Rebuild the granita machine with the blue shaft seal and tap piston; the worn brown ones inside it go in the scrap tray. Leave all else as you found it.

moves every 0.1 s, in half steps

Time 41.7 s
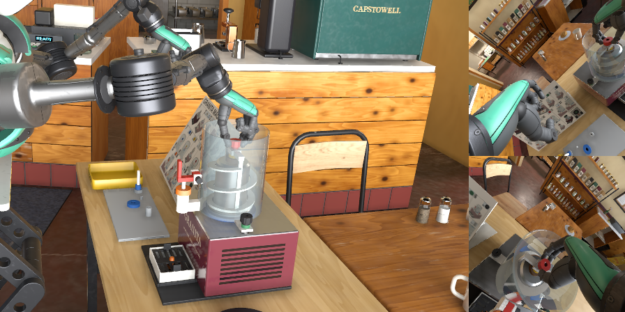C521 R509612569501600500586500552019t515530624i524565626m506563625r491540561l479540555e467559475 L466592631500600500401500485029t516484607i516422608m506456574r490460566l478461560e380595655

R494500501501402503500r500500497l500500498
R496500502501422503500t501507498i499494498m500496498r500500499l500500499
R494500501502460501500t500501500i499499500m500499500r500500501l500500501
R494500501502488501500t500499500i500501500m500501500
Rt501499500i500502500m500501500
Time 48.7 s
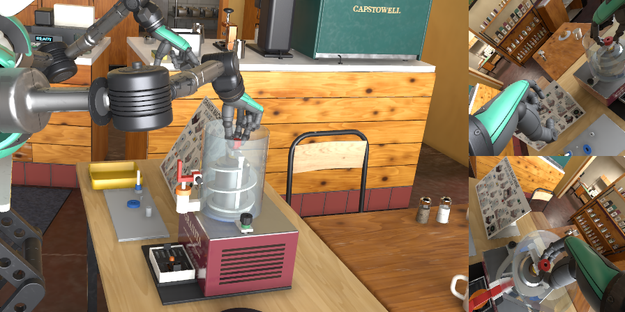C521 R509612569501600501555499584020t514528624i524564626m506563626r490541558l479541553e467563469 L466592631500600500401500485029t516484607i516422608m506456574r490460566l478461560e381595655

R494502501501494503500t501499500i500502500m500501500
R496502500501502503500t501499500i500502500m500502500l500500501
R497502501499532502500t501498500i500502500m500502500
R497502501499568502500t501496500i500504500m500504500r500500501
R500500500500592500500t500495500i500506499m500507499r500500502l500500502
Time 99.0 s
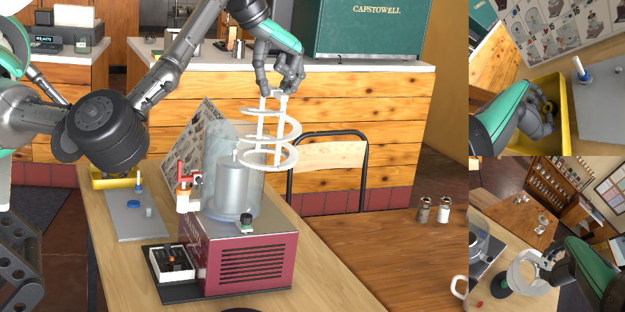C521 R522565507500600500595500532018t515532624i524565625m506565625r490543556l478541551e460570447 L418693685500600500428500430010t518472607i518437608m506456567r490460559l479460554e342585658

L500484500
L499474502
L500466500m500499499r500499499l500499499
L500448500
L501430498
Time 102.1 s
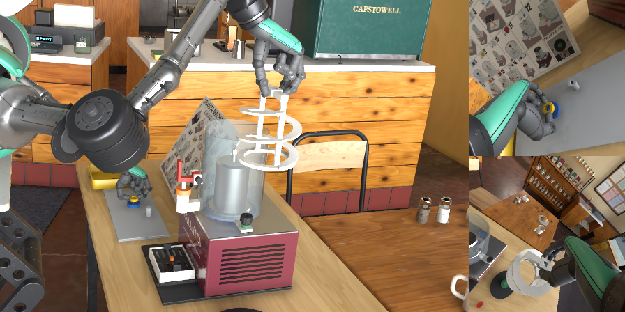C521 R522565507500600500595500532018t515532624i524565625m506565625r490543556l478541551e460570447 L439692645500600499413500451011t518472607i518438608m506455564r490458558l478459552e346602654

L500510500t500499500i500501500
Lt500501500i500499500
Lt500502500i500499500
Lt500503500i500498500
Lt500503500i500498500
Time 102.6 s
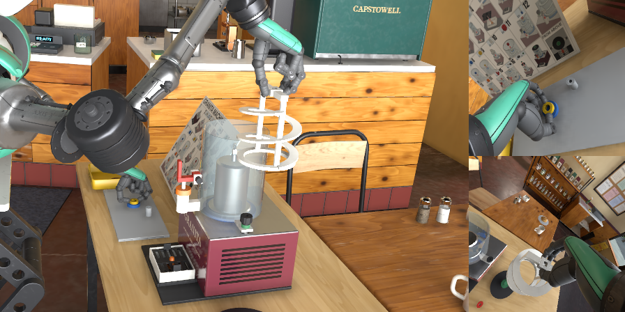C521 R522565507500600500595500532018t515532624i524565625m506565625r490543556l478541551e460570447 L439693645500600500413500451013t518474607i518436609m506455564r490458558l478459552e346603653

Lt499505500i499493500m500500502r500500501l500501501
Rm500488495 Lt497510501i498489499m500501505r500501504l500501504
Lt498509501i498489499m500501507
Lt499505500
Lm500500504r500500502l500500502
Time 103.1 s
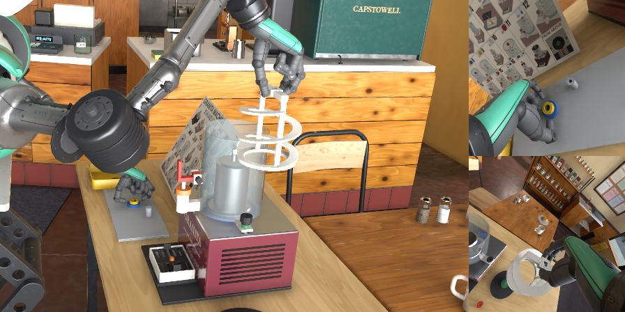C521 R522565507500600500595500532018t515532624i524565625m507565625r490543556l478541551e460570447 L439693645500600500413500451030t515485608i516423608m506456571r490459561l478460556e346603653

Lm500500503r500500502
Lr500500502l501500502
Lr500500502
Lr500500502
Ll500501501
Lr500501502
hold
L499502502
L499506502l501500501
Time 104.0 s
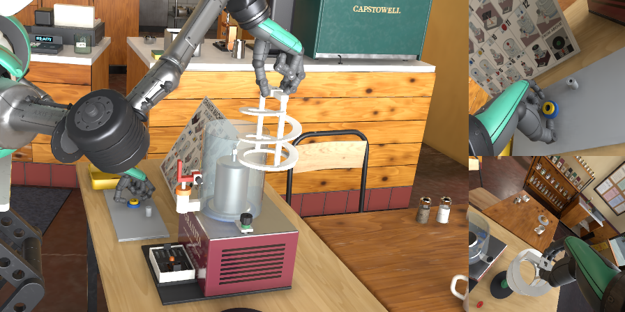C521 R522565507500600500595500532018t515532624i524565625m507565625r490543556l478541551e460570447 L439693645500600500413500451030t515484607i516422608m506456574r490460566l478461559e346603653

L498508499
L498510499
L500510500
L500508500
hold
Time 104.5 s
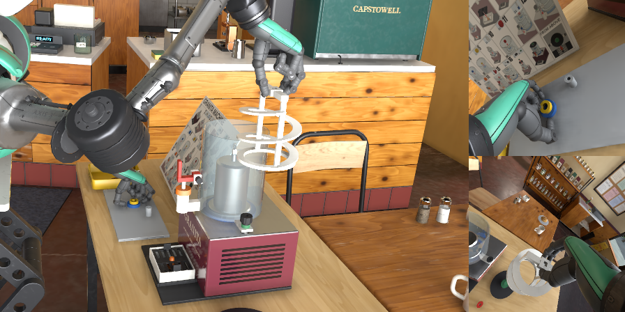C521 R522565507500600500595500532018t515532624i524565625m507565625r490543556l478541551e460570447 L439696645500600500413500451030t515484607i516422608m506456574r490460567l479461560e346605652

hold
Lt500498499i500503500
Lt501496499i501505500
hold
Lt501495500i501505500
Li500505500
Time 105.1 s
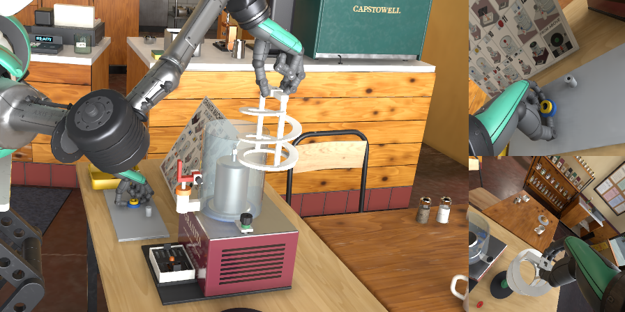C521 R522565507500600500595500532018t515532624i524565625m507565625r490543556l478541551e460570447 L439696645500600500413500451023t516480606i517428608m506456574r490460567l479461560e346605652

Li500505500
Lt500502500i500501500
Lt500500499i500502499m500500499r500499499l500500499
Lt500498499i501503499m500500497r500500497l500500497
hold
Lt500496499i500504499m500500497r500500497l501500497
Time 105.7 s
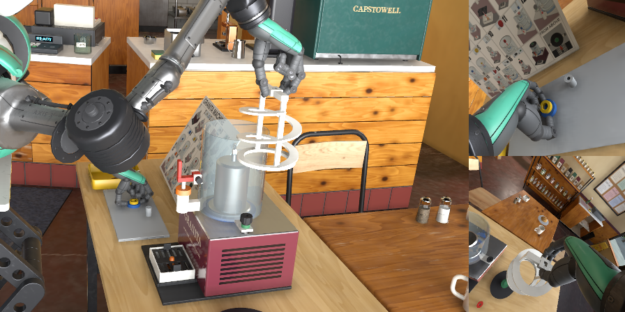C521 R522565507500600500595500532018t515532624i524565625m507565625r490543556l478541551e460570447 L439696645500600500413500451020t517479606i517431607m506456571r490460564l479461557e346605652

Lt500496499i500505499m500500497r500500497l501500498
Lm500500497r500500497l500500498
L500498500m500500497r500500497l500500498
L500490500m500500497r500500497l500500498
L500482500
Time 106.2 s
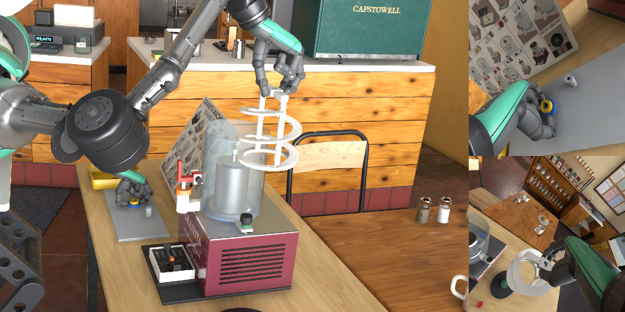C521 R522565507500600500595500532018t515532624i524565625m507565625r490543556l478541551e460570447 L439695645500600500413500451019t517478607i517431608m506456567r491460560l479461554e346605653

L500472500i501505498m500499498r499499498l500499499
L499462502
L500440500
L503418495500502500500m500500499r500498499l500499499
L515404481500506500500
